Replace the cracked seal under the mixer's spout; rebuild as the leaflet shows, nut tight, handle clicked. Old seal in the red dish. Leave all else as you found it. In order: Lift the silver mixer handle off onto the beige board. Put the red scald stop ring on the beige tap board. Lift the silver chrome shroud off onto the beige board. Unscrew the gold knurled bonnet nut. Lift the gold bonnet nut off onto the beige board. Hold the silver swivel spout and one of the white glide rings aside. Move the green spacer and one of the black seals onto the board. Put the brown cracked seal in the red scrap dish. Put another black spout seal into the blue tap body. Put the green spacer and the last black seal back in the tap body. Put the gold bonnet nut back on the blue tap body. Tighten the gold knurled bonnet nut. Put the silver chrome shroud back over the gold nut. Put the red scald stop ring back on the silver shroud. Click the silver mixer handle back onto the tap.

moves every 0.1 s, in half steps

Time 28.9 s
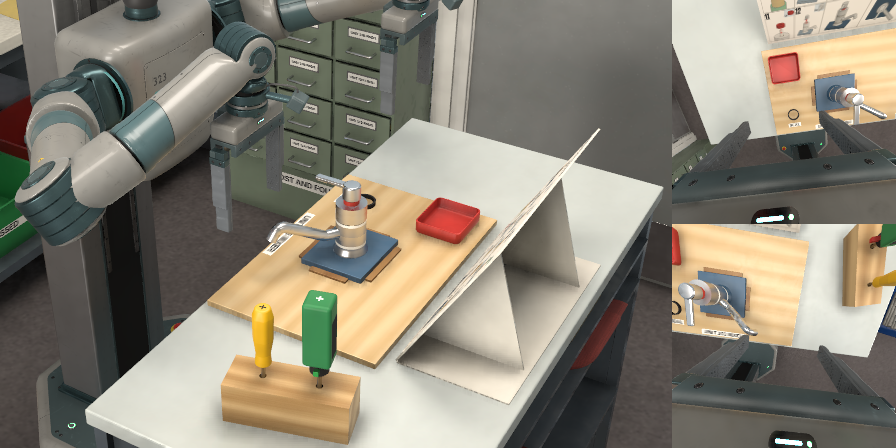C533 R471740625500600500449500414128e407710584 L535728700500600500449500414128e549699775

R500498503500500500491 L500498503500500500492
R504498507 L496498508
R511498517500500500474e514490504 L493498519500500500476e500492518
R529498531e527472511 L484498540e498478544
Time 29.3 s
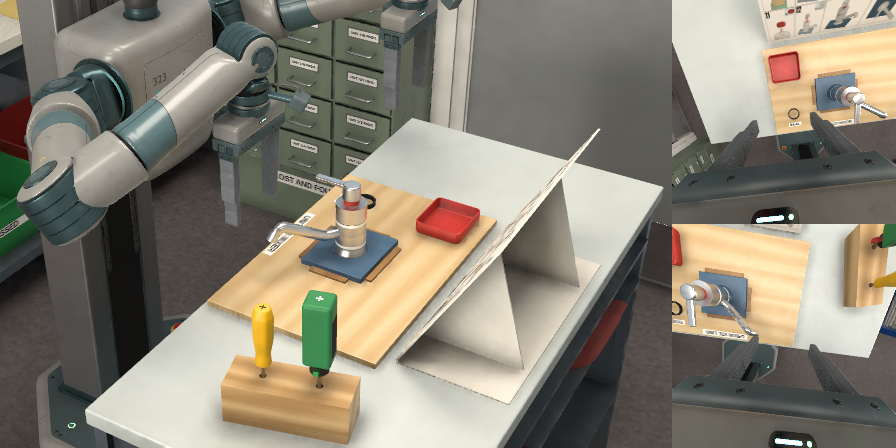C533 R472740626500600500449500414093e408710584 L535728701500600500449500414096e549698776

R548496551500500500468e542450522 L475498563500498500476e494462573
R568496571e560430533 L466498584e488450597
R581496583500500500488e567414545 L462498595500498500492e481444608
R591498588499500498500e581418552 L466498587e479450599
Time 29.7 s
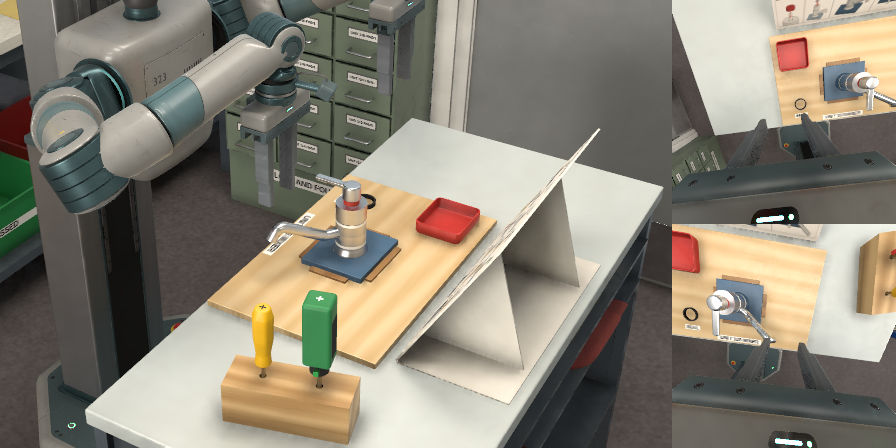C533 R482740636499600500449500414051e416700589 L530728713501600500450501413063e547691789

R593500589e592438556 L472498566e482464575
R595500590e603460557 L482498541e488480547
R595502590500498497500e610476562
R588502585e600484559 L496498508
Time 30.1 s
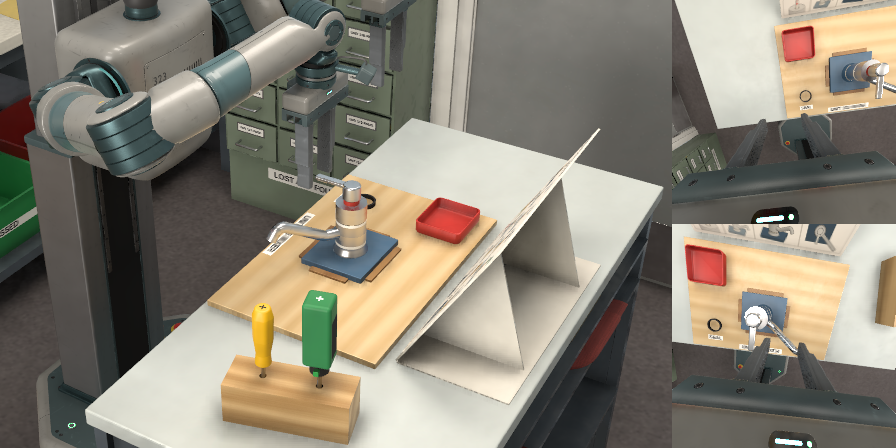C533 R498740650499600500450499414051e431691598 L528728720501600500450500413063e545686799

R577506576
R556512557
R534518537
R517518520
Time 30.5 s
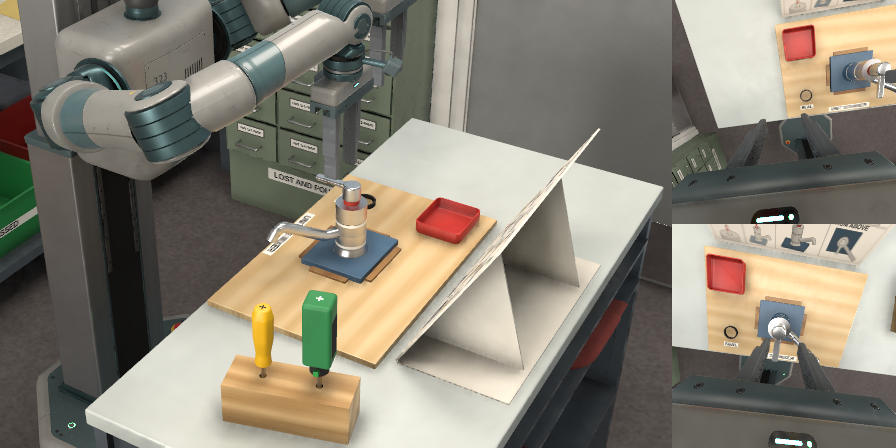C533 R507742659500600500450499413051e443690605 L528728721500600500450500413063e545686799

hold
R500506503
hold
hold
hold
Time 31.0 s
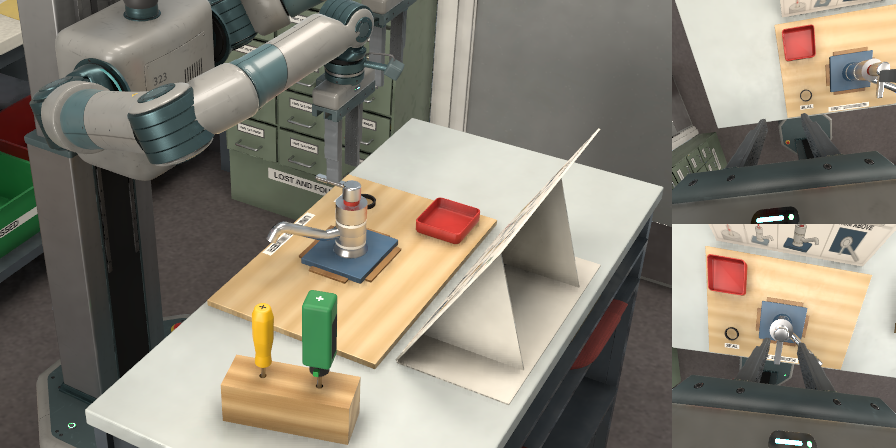C533 R507743660500600500450500413051e444691606 L528728720500600500450500413063e545686799

hold
hold
L496498501
R496496501
hold
L496496501
R497498500
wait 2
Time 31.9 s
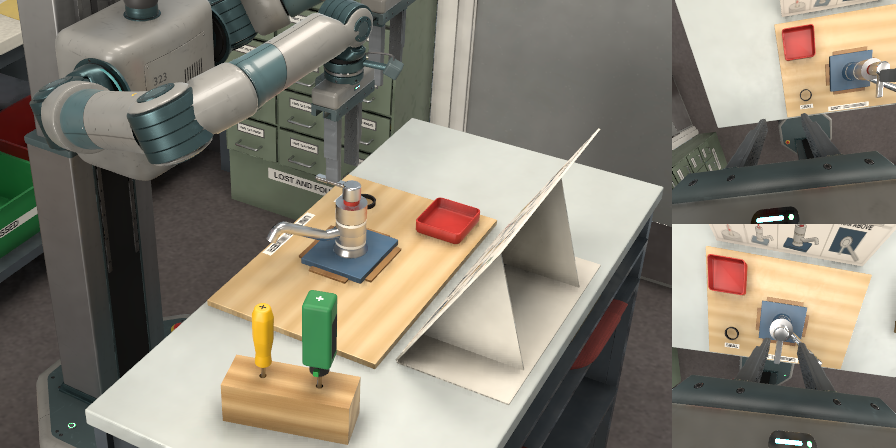C533 R507743660500600500450500413051e444691605 L527728721500600500450500413063e545685799

R506508500
R511520501
R520540502
R523556502
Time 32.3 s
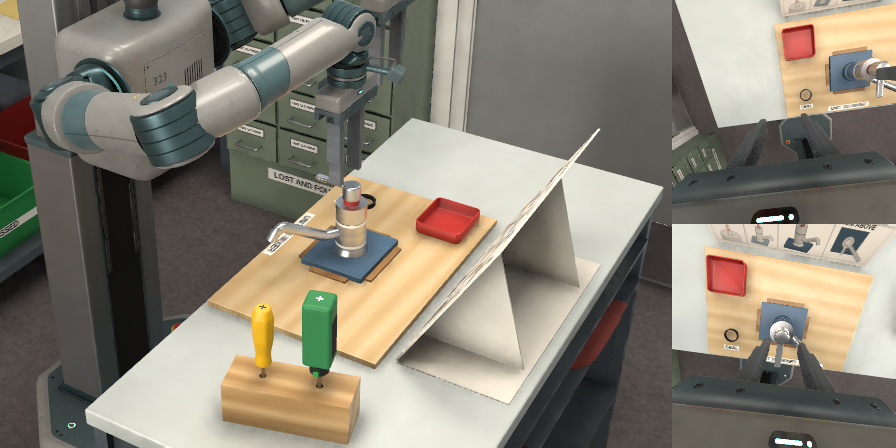C533 R508745660500600500450500413051e445693606 L527728721500600500450500413063e545685799

R517558501
R507550502
R500530500
hold
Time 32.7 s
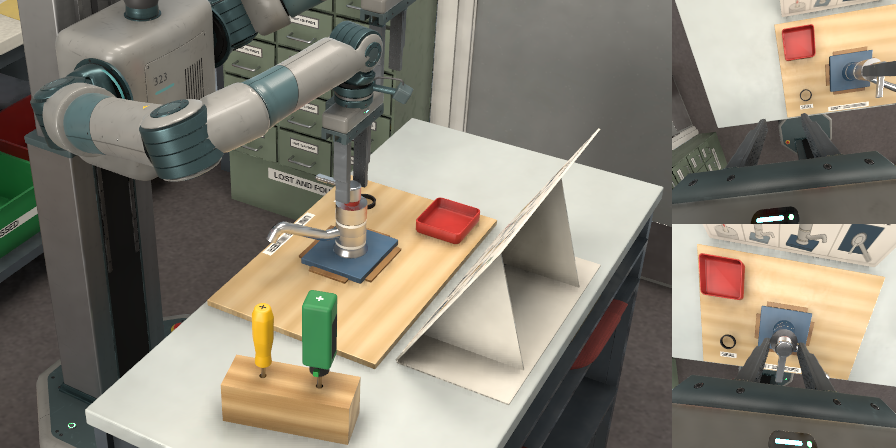C533 R511754660500600500450500413051e447698605 L527728720500600500450500413063e545685799

hold
R498500501500500500460
R498500501500500500460
R498498501500500500464
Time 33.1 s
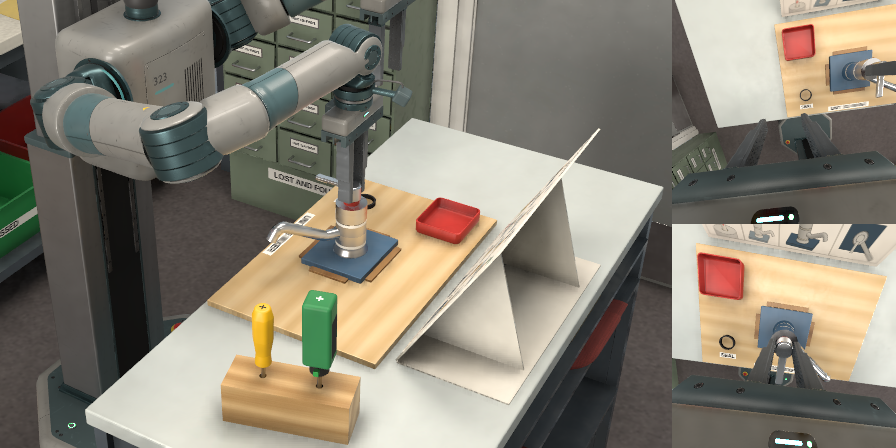C533 R511755660500600500450500413031e447698605 L527728721500600500450500413063e545685799

hold
R497498500
R490492501e494492500
R482484500
R474472501
R467458499
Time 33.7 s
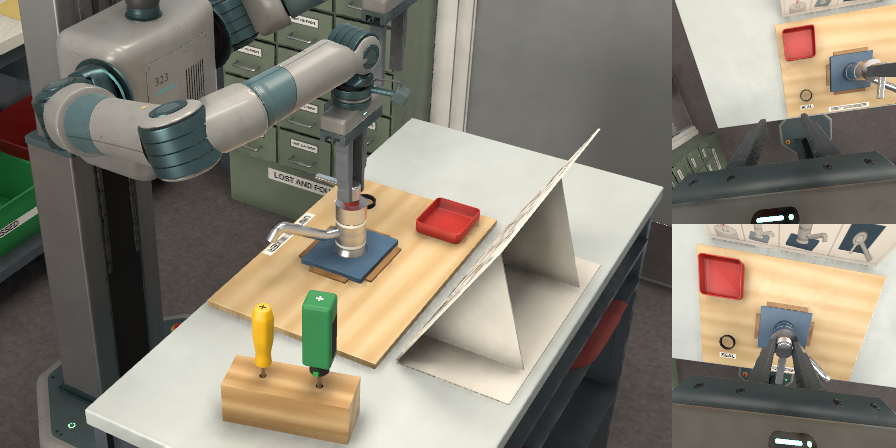C533 R511754660501600500450501413031e446697604 L528728721500600500450500413063e545685800

R468446490
R470442473
R472454442
R477476414
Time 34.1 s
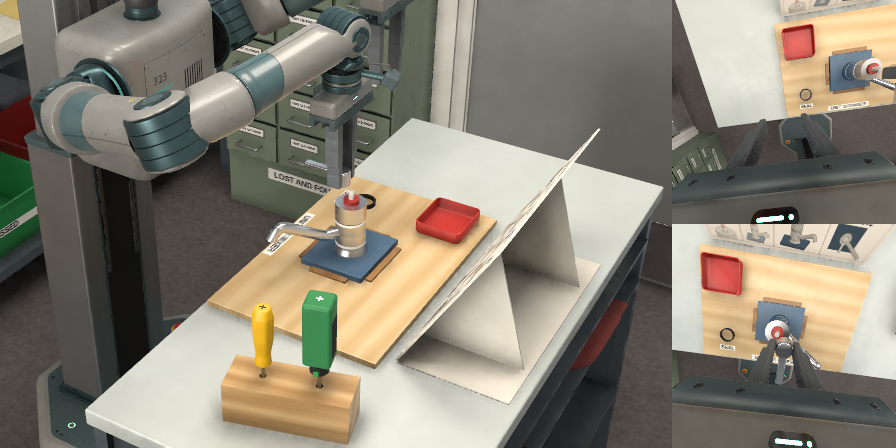C533 R506746657500600500450500413031e442693603 L527728721501600500450500413063e545685799

R478502390e438520455
R474522380
R472542380
R471558383
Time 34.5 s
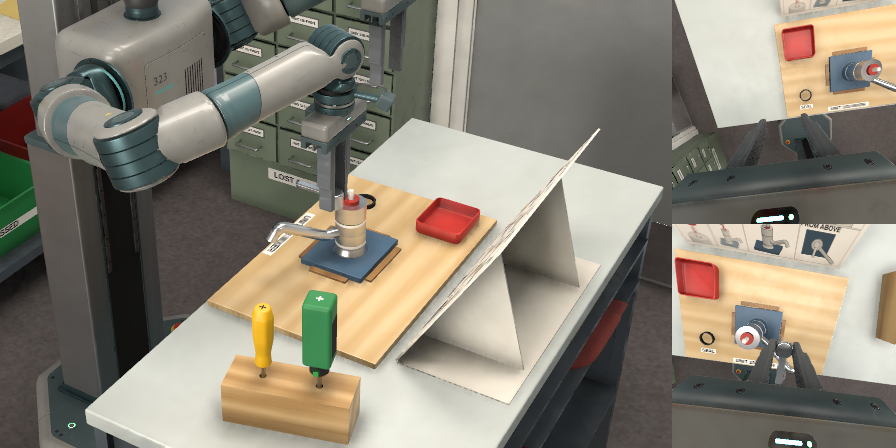C533 R503748639500600501450501413031e431698595 L527728720500600500450500413063e545685799

R473570384
R475574387
R475580393
R477584402e449554470
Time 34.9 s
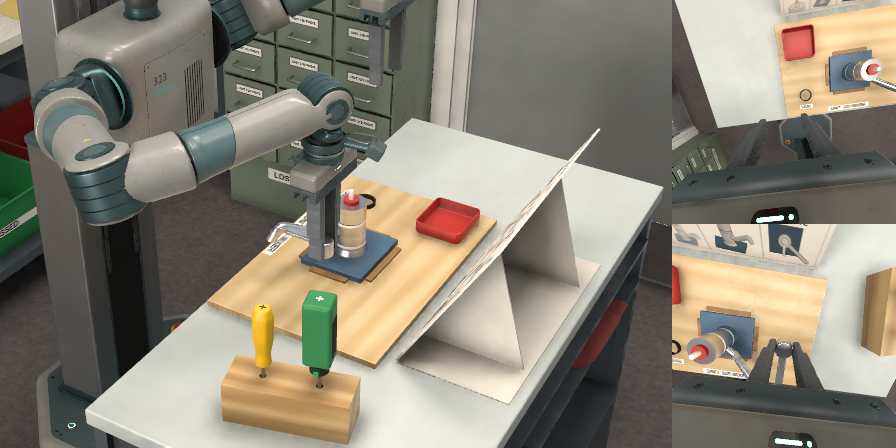C533 R499758623500600501450501413031e421707588 L527728720500600500450500413063e545685800

R479592423e459550477
R485596445e469548482
R490584469
R497562487
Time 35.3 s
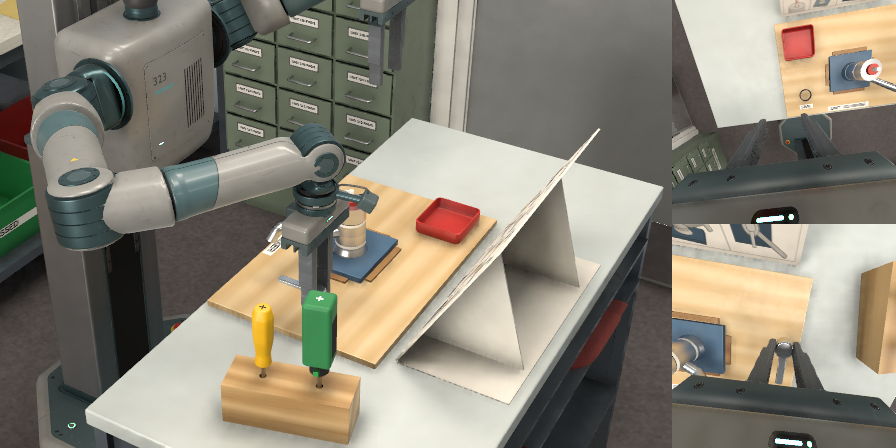C533 R496775610500600500450500413031e415715585 L527728720500600500450500413063e545685800

R497536497
hold
hold
hold
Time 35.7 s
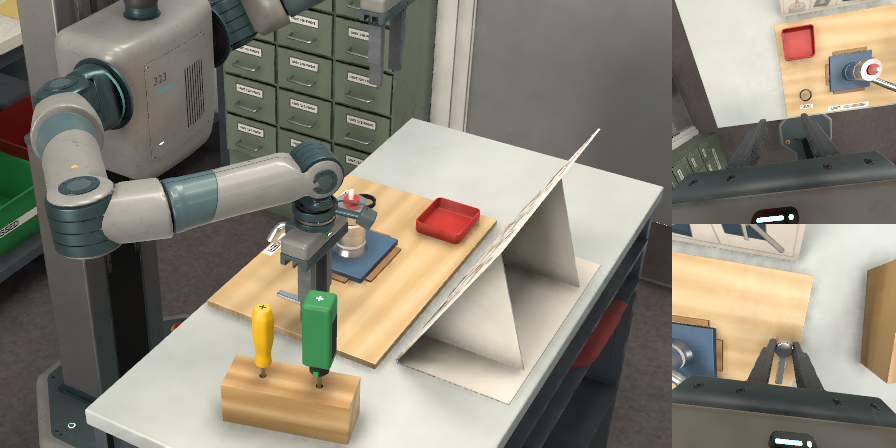C533 R496780609500600500450500413031e415717585 L527728720500600500450500413063e545685800

hold
hold
hold
R500496503
R501496504
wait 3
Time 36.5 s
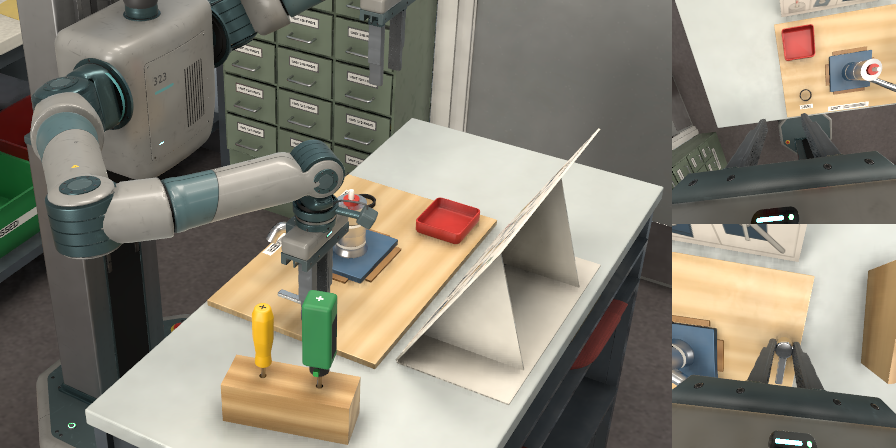C533 R497780609500600500450500413031e415717585 L527728720500600500450500413063e545685799

hold
R498508501
R498518501
R498526501
R498526501500500500514 L498500501
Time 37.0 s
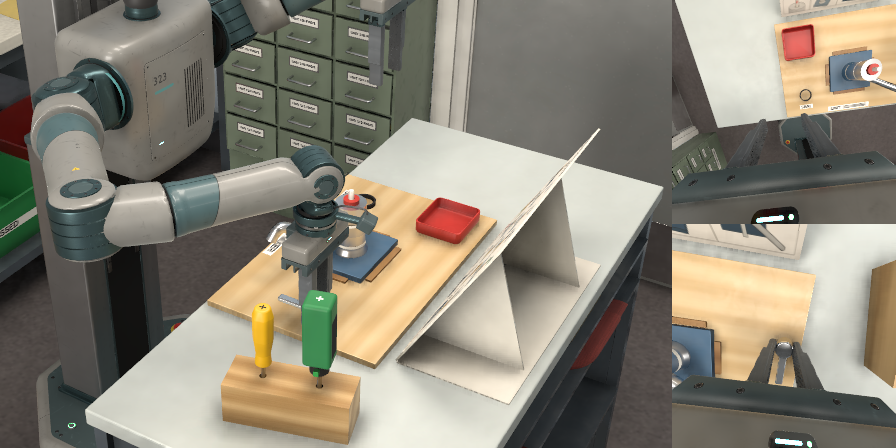C533 R497783609500600500450500413031e415718585 L527728720500600500450500413063e545685799

R498518501
hold
hold
R498498501
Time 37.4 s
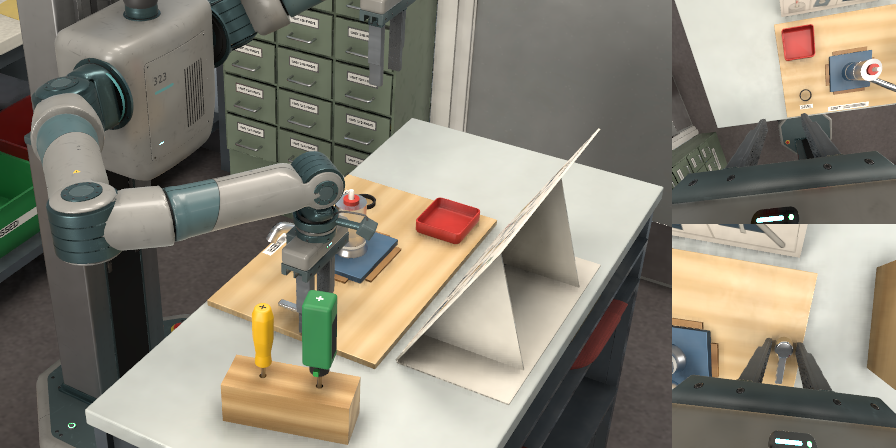C533 R497785609500600500450500413045e415720584 L527728720500600500450500413063e545685799

R498486501
R498470501
R498438501
R498408504
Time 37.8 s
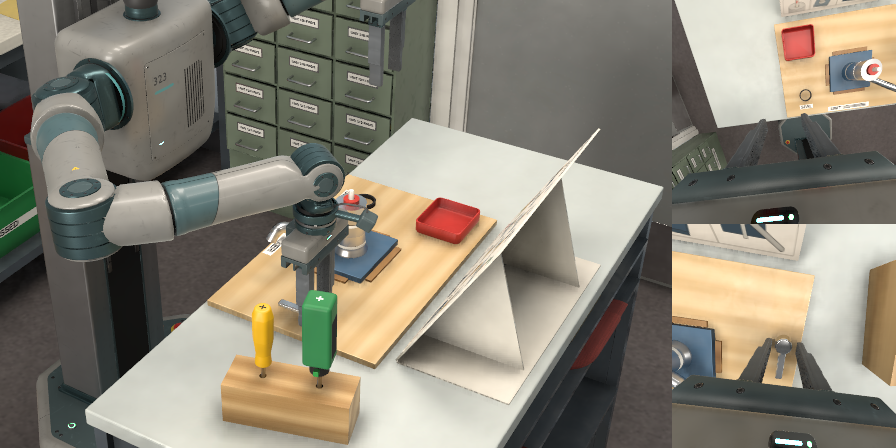C533 R496781609500600500450500413045e415718585 L527728720500600500450501413063e545685799

R502384512e513446512
R505374525e520436517
R513384552
R522402581
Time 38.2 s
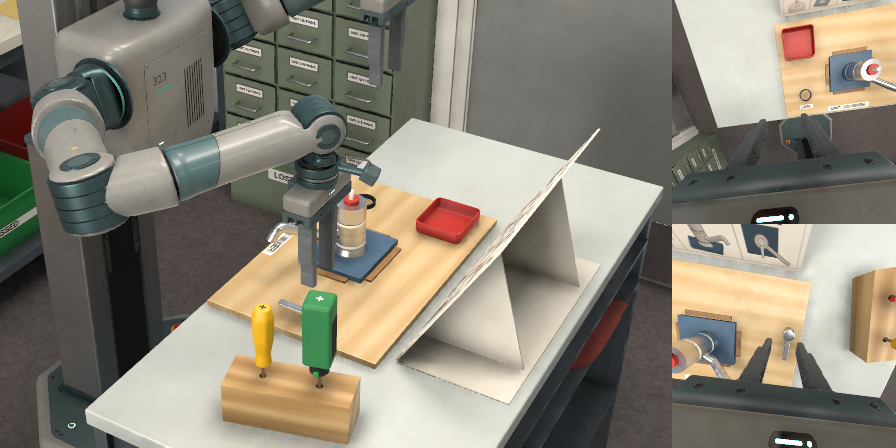C533 R498761614500600500450500413045e417709587 L527728720500600500450501413063e545685799

R528422607
R533436619
R533442626e577452548
R535448628e578452552
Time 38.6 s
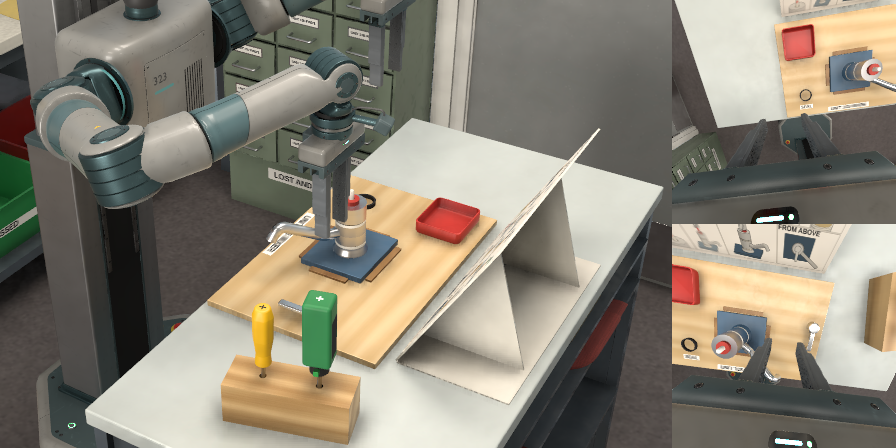C533 R503750632500600500450500413045e428701593 L527728720500600500450501413063e545685799

R535458631e579456556
R535470631500500500503e582464559
R532484622
R528496607
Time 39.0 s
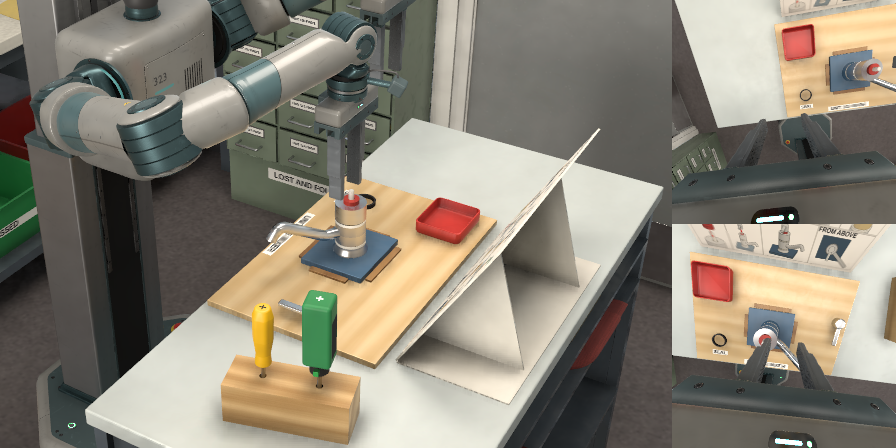C533 R509746652500600499450499413048e440694602 L527728720500600500450500413063e545686799

R519508578
R510518549
R504516523
hold
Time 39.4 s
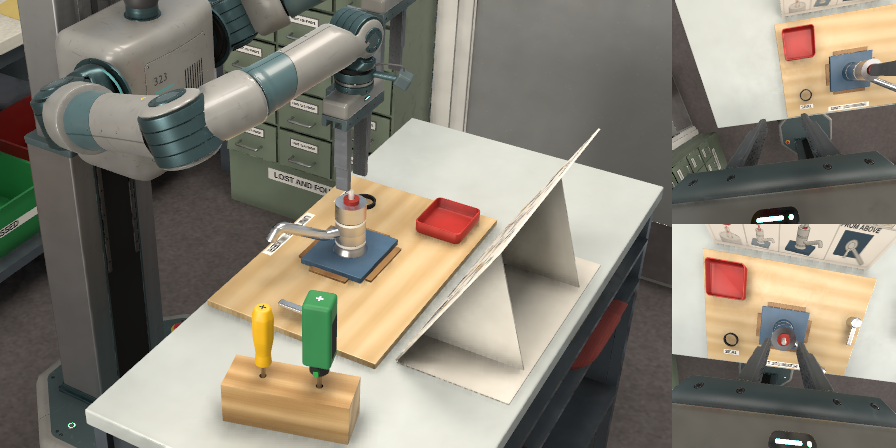C533 R511748660500600499450499413048e447694606 L527728720500600500450500413063e545686799

hold
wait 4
R497500500
R496500498
hold
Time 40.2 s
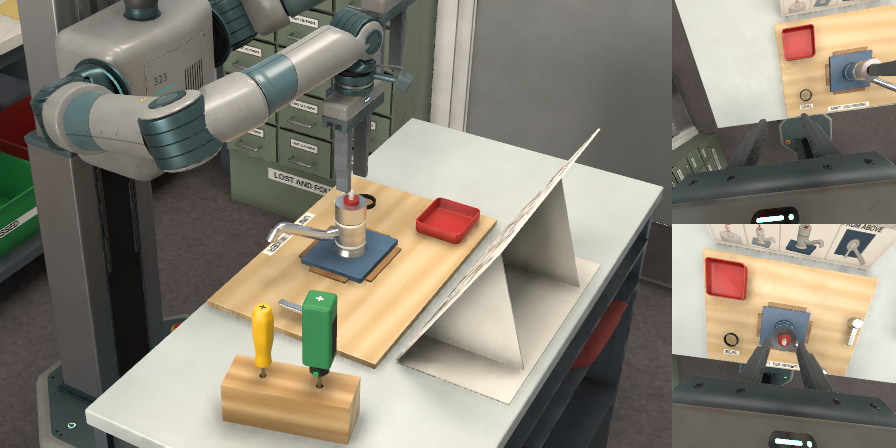C533 R511749660500600500450500413048e447694606 L527728720500600500450500413063e545686799

hold
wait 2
R497506500
R497516500
R497534500
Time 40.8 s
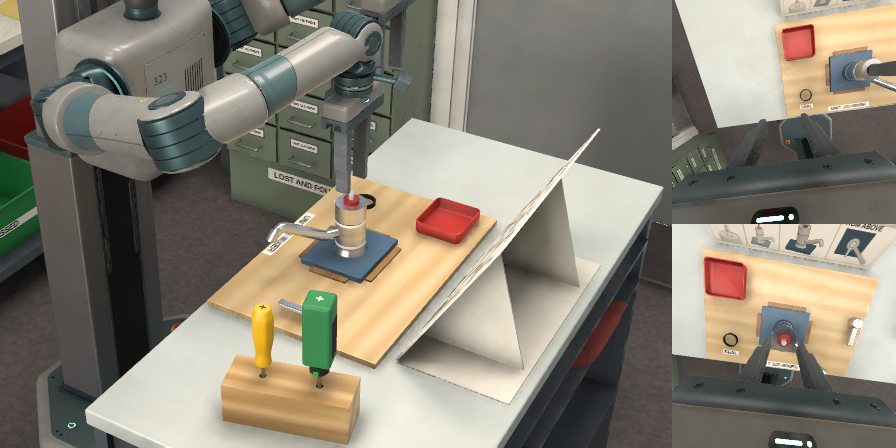C533 R511750660500600500450500413048e447695606 L527728720500600500450500413063e545686799

R497546500
R497544500
R497536500
R498522501
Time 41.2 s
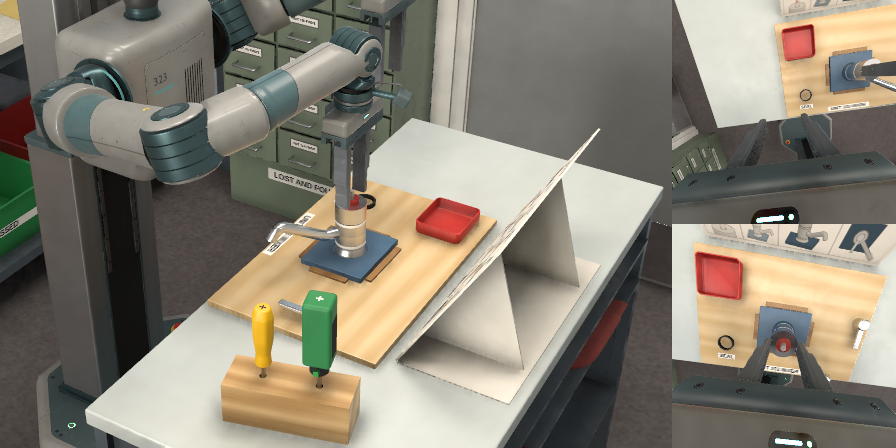C533 R511757660500600500450500413048e447699605 L527728720500600500450500413063e545686799

R498510501
hold
R497500500500500500460
R497498500500500500460
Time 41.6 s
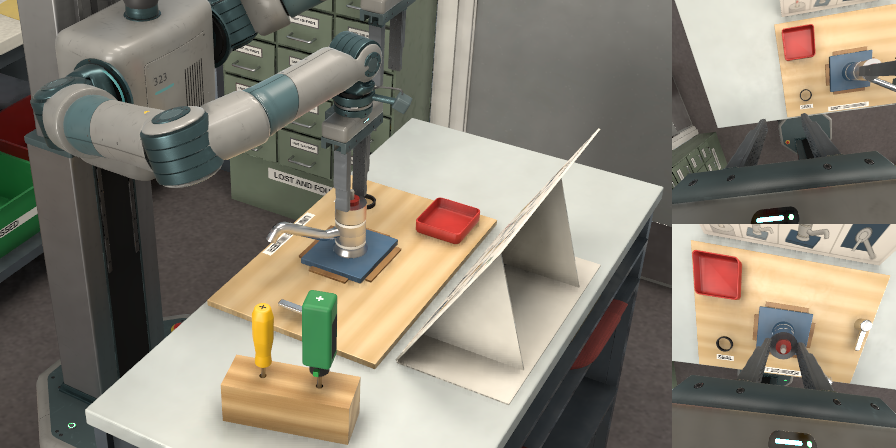C533 R511758660500600500450500413043e447700604 L527728720500600500450500413063e545686799

R497498500500500500460
R497498500500500500490
R497496500500500500490
R497486500500500500490e500490503
R497472500
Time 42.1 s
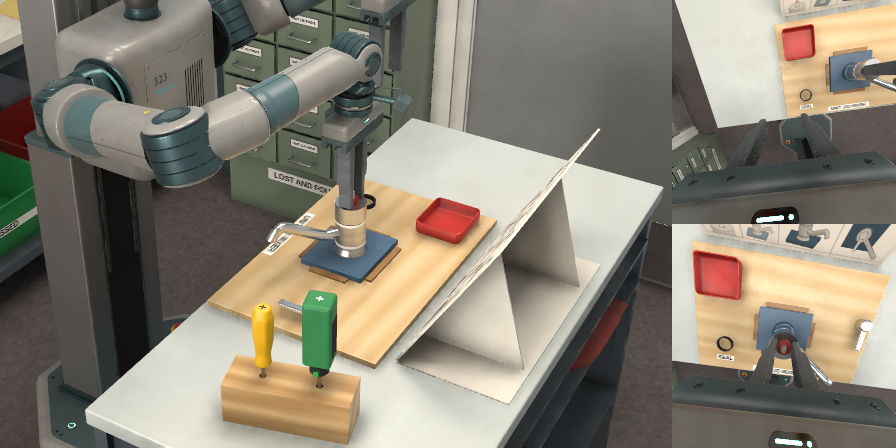C533 R511758660500600500450500413027e447700604 L527728720500600500450500413063e545686799

R494452500
R489438493
R472442476
R448456455
